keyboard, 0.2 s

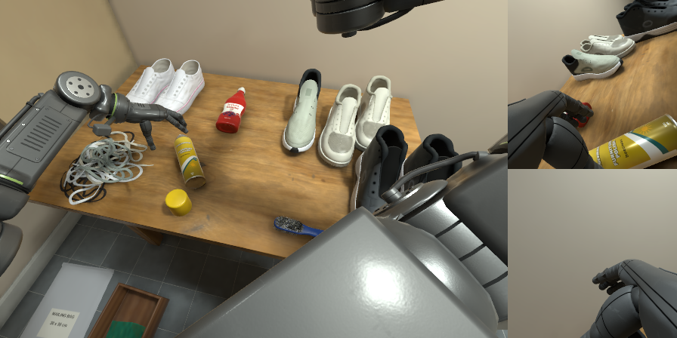R 73 102 468, -53 33 78, 79 -15 60, 81, tips 13 -10 103, 18 89 104, 3 90 105, -11 90 102, -24 88 86. L -223 419 397, 20 98 -4, -82 15 -55, 80, tips 13 7 104, 18 -85 105, 3 -86 105, -10 -86 102, -24 -85 88. Camera 544, 0 82 58, 100 0 0

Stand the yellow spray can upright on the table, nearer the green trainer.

L> d12 f7 w9 i2 e5 j5 x1
